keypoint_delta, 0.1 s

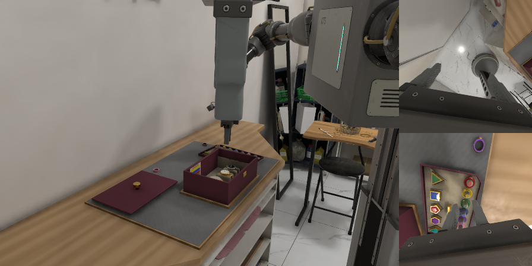R 128 485 1329, 0 100 0, 24 0 97, 32. L 26 59 303, 0 100 0, 4 0 100, 110. Base. Camera 552, 1 32 95, 100 -2 0

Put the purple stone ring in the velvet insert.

R447501544493499503510499497 L498500501501501499501500499 B500500500
